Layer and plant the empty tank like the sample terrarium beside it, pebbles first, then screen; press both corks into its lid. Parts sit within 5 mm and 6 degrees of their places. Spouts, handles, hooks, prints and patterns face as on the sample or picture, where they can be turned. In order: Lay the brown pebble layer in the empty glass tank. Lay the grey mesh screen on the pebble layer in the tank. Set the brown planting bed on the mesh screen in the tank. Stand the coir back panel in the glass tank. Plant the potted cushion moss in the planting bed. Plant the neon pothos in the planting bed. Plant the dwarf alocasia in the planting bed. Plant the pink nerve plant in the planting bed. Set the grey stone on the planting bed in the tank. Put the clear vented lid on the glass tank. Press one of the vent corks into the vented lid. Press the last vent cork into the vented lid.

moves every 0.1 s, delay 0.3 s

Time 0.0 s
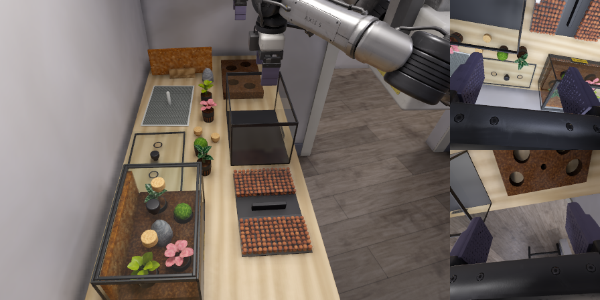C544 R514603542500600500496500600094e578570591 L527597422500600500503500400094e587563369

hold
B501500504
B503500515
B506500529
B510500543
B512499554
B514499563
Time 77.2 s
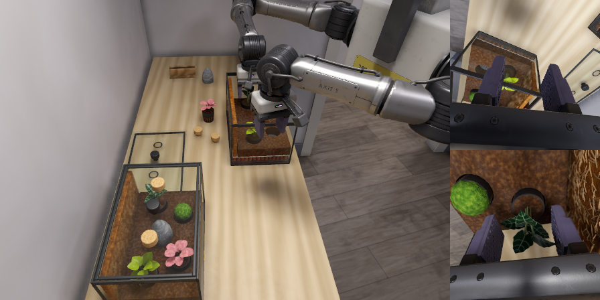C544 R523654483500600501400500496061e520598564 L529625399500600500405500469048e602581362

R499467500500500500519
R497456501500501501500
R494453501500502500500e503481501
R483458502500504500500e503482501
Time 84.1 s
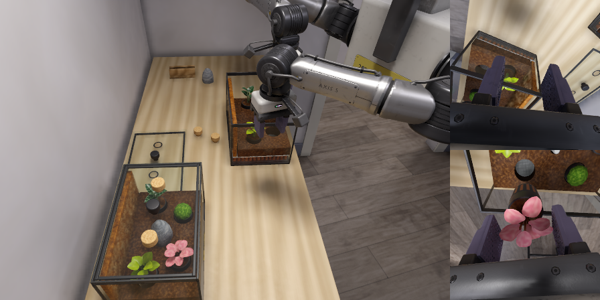C544 R541618445500600500471500596062e518569524 L529625399500600500405500469048e602581362

R500543500
R500541500
R500535500
R500528500e497513496
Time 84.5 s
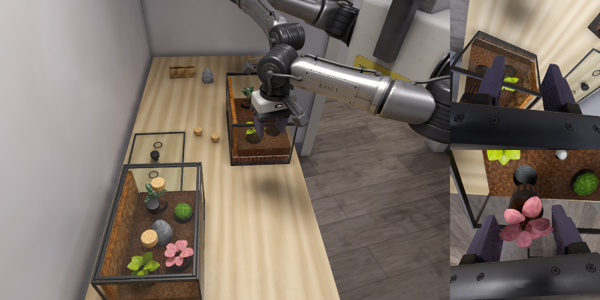C544 R541633445500600500471500596062e516576522 L529625399500600500405500469048e602581362

R500523500e499509494
R500521500
R500518500
R500513500
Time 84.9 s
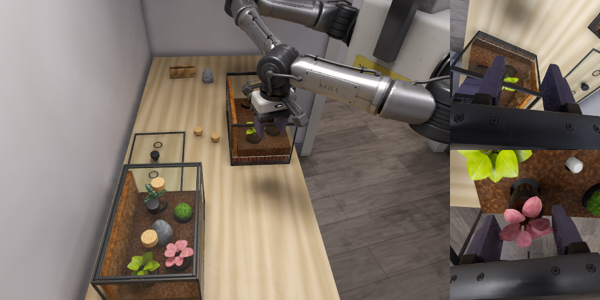C544 R541650445500600500471500596062e514585519 L529625399500600500405500469048e602581362

R500507500
R501504500500500500513
hold
R500501500
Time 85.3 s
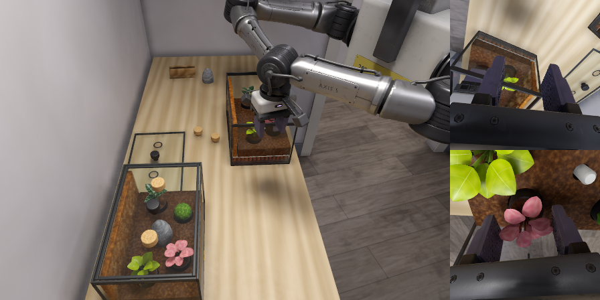C544 R541657445500600500471500596062e513588519 L529625399500600500405500469048e602581362

hold
hold
hold
hold
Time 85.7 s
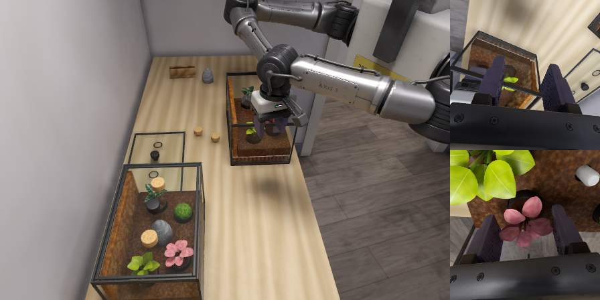C544 R542658445500600500471500596062e513588518 L529625399500600500405500469048e602581362

hold
R500484500
R499467501500499500497
R496457503500497500500
R491454506500494500500e505476516
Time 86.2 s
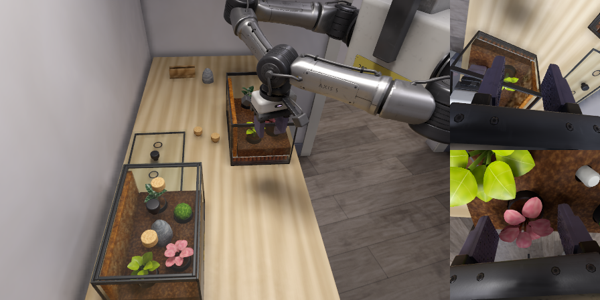C544 R542658445500600500471500596075e513589518 L529625399500600500405500469048e602581362

R480456512500489500500e505479524
R470461519501485500497 L500500499
R463469524501484500500 L504500491500498500500
R460474526500484500500 L508500480500495500500
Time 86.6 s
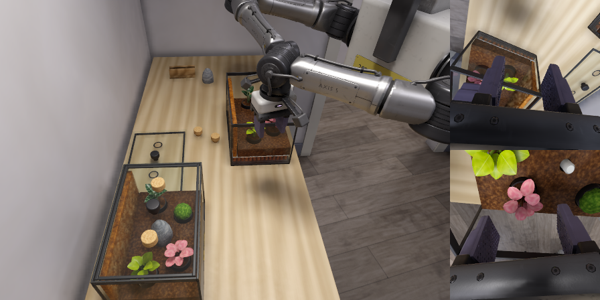C544 R540641447500600500466500594072e515580523 L529625399500600500405500469048e602581362

R459479527500485500500 L513500468500494500500e519498483
R457482528500486500500 L517500459500494500500e525498479
R456484528500486500500 L519499455500493500500
R456486529500486501500e505502522 L518500457499493500500
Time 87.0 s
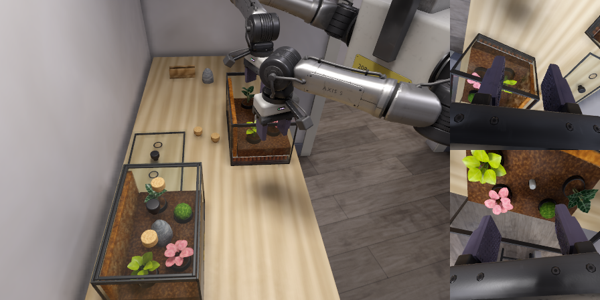C544 R522625458500600500443500582069e517578541 L532625393500600500406500465048e607581357

R455488529501486501500e505501519 L514500465499494500500
R454489530501486500500 L510500475500495500500
R454490529500486500500 L505500487
R455491529500485501500 L502499496500499500500
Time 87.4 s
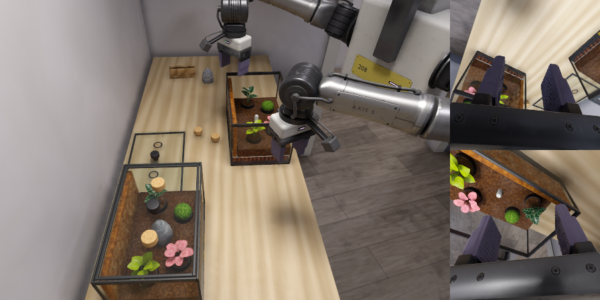C544 R503618471500600500427500568069e519579551 L540625374500600500410500456048e618582349

R456493528500483501500
R459494526500482500500e500500500
R468496520501485501500
R478497513501489501500
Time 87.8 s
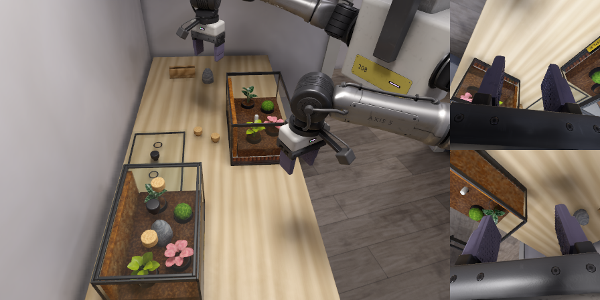C544 R485614482500600500415500553069e520581555 L542625369500600500412500452048e621582347

R489500506500494500500 L500500500
R496500501500498501500
R500500500
hold
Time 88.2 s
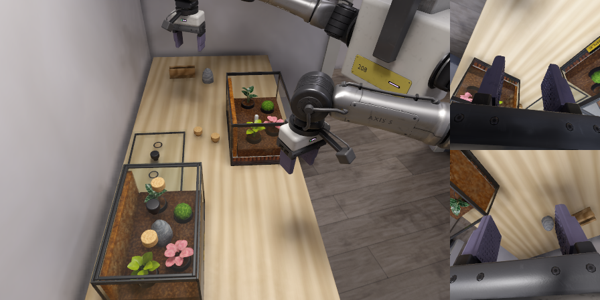C544 R471612491500600500405500532069e520581555 L542625369500600500412500452048e621582347

B500500499
B502499490
B505497474
B509495457
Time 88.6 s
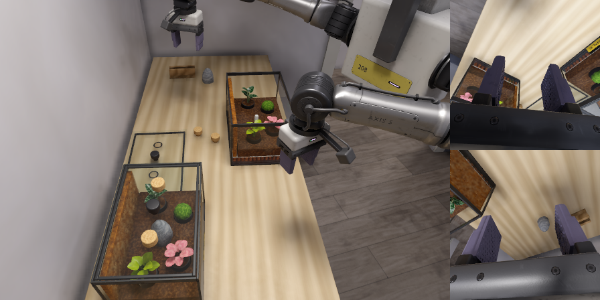C544 R470612492500600500405500531069e520581555 L542625369500600500412500452048e621582348

B512494445
B513494439
B513495439
B511496445
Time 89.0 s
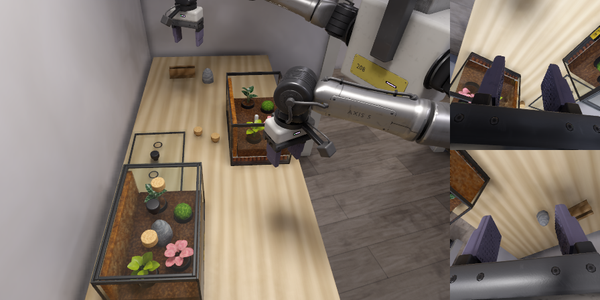C544 R469612504500600500407500538069e523581564 L532625377500600500409500459048e609582350

B509497457
B506498474
B502499490
hold
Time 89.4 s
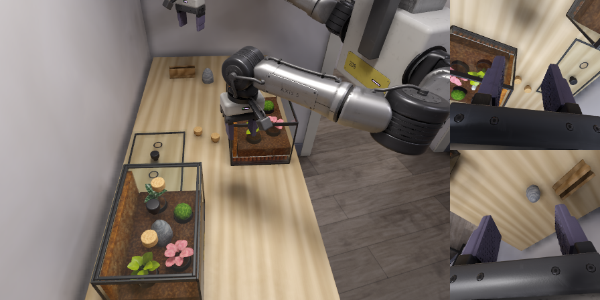C544 R470611538499600500417499555069e536581587 L507625401500600500403500478048e575582359

B500500499
B501500496
B501500494
B501499493
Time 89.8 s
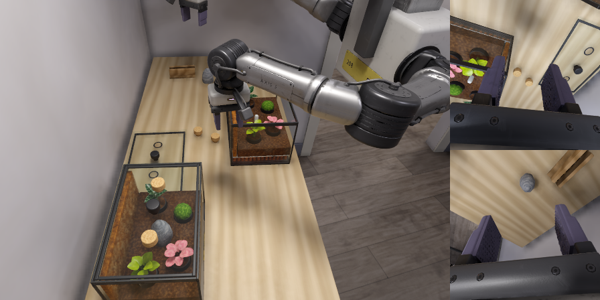C544 R471612543500600500418500558069e538581589 L503625405500600500402500481048e572582361

B502499492
B503500490
B503500489
B502499488
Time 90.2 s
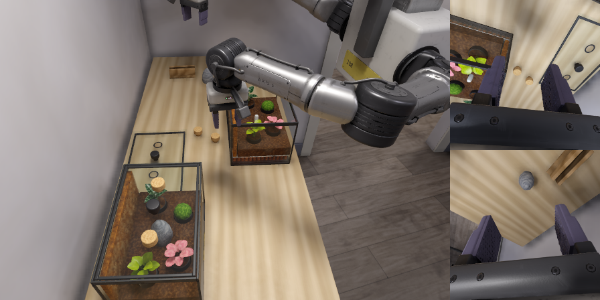C544 R472612546500600500419500559069e539581590 L502625407500600500402500482048e570582362

B502499487
B503500486
B504500485
B504499484
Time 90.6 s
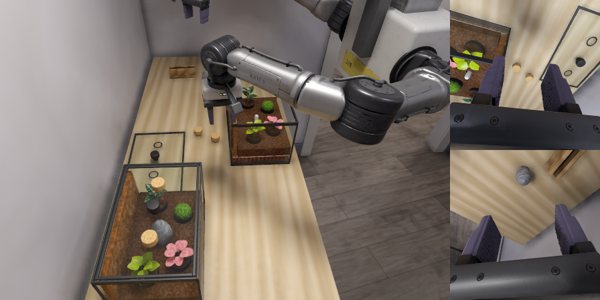C544 R473612552500600500422500562069e542581594 L498625412500600500401500486048e563582365

B503499484
B503500484
B503500483
B504500483
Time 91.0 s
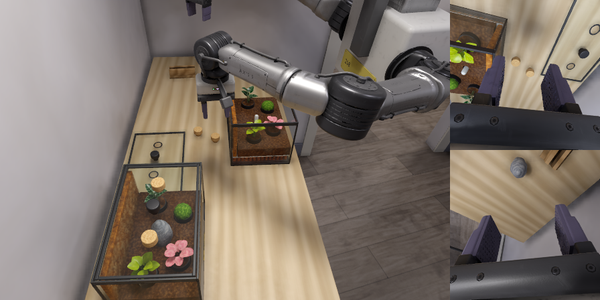C544 R475612558500600500424500565069e545581597 L494625417500600500400500490048e558582367

B504500483
B504499482
B503499482
B503500483
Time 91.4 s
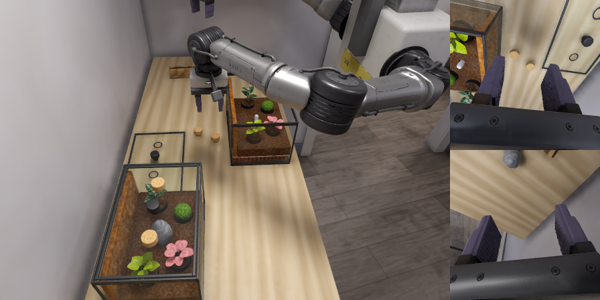C544 R478612566500600500428500569069e550581602 L489625425500600500400500495048e551582371

B503501484
B504500484
B503499485
B503500486
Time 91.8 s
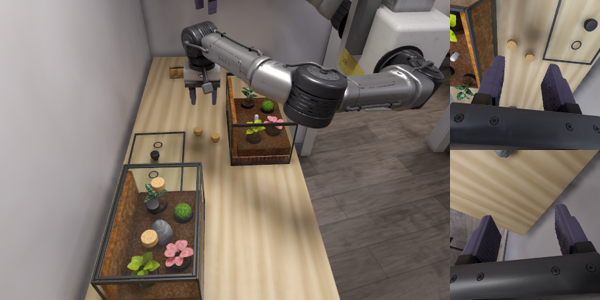C544 R481612575500600500431500573069e555581606 L485625433500600500400500501048e544582375

B503501487
B502500487
R499500499 B502499488
B502500490
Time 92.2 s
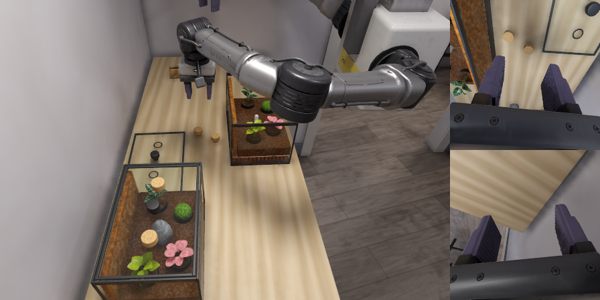C544 R484611582500600500435499576069e560581609 L481625440500600500400500505048e537582379

B502501492
B501500493
B501500494
B501500495
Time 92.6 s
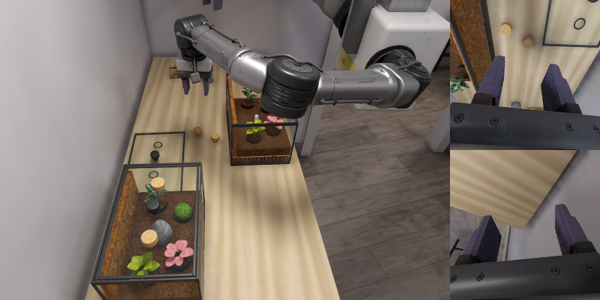C544 R487611587500600500438499578069e563581611 L479625445500600500400500509048e533582383

hold
B500500499
hold
hold
